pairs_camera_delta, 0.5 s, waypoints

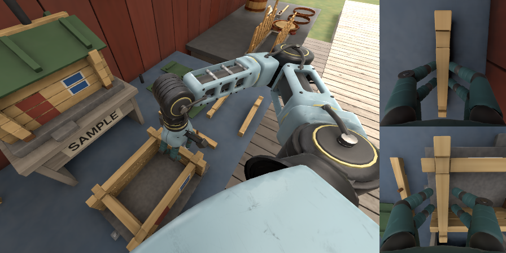R -35 68 473, -1 58 81, -58 66 -48, 33, tips 18 -25 131, 19 24 131, -19 25 131, -19 -25 131. L -711 300 416, 0 58 81, -68 -60 43, 15, tips 18 15 130, 19 -16 131, -19 -16 130, -19 16 130. Base. Camera 1337, 0 -58 -81

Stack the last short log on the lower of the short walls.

R: position x=+14 y=-37 z=-16 rotation rx=+0.0 ry=-2.3 rz=-3.4 grip=+1 thumb thumb_x=+0 thumb_y=+0 thumb_z=+0 index index_x=+0 index_y=+1 index_z=+0 middle middle_x=+0 middle_y=+1 middle_z=+0 ring ring_x=+0 ring_y=-1 ring_z=+0 | L: position x=+17 y=-33 z=-35 rotation rx=+0.3 ry=+5.7 rz=+7.7 grip=-15 thumb thumb_x=+1 thumb_y=-26 thumb_z=-14 index index_x=+0 index_y=+40 index_z=-29 middle middle_x=+0 middle_y=+40 middle_z=-29 ring ring_x=+0 ring_y=-39 ring_z=-27 | base forward=+0 left=+0 turn_left=+0.0
